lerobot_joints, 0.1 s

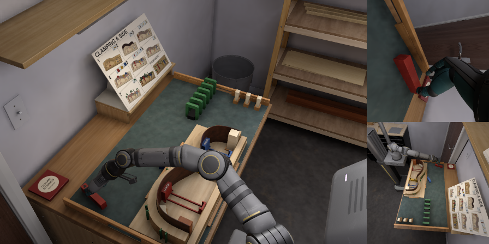R joints 39 73 56 62 -18 30 -102, 699 -29 75, 56 -16 -81, 27 96 0, 24, tips 13 14 105, 13 64 106, 5 36 62. Torso joints 591. Base. Camera 90 465 1105, 31 -65 -69, -90 -44 1
{"j1.pos": 38.8, "j2.pos": 73.1, "j3.pos": 56.1, "j4.pos": 61.6, "j5.pos": -17.7, "j6.pos": 29.9, "j7.pos": -102.3, "grip.pos": 30, "thumb_x.pos": 12.7, "thumb_y.pos": 14.0, "thumb_z.pos": 104.6, "index_x.pos": 12.8, "index_y.pos": 64.5, "index_z.pos": 105.5, "middle_x.pos": 5.4, "middle_y.pos": 36.3, "middle_z.pos": 61.9, "t1.pos": 590.9, "forward.pos": 0.0, "left.pos": 0.0, "turn_left.pos": 0.0}

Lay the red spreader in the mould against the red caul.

{"j1.pos": 37.8, "j2.pos": 73.5, "j3.pos": 55.6, "j4.pos": 61.0, "j5.pos": -17.9, "j6.pos": 28.7, "j7.pos": -102.0, "grip.pos": 30, "thumb_x.pos": 12.8, "thumb_y.pos": 13.7, "thumb_z.pos": 104.6, "index_x.pos": 12.8, "index_y.pos": 64.9, "index_z.pos": 105.5, "middle_x.pos": 5.4, "middle_y.pos": 36.5, "middle_z.pos": 61.7, "t1.pos": 590.9, "forward.pos": 0.0, "left.pos": 0.2, "turn_left.pos": 0.0}
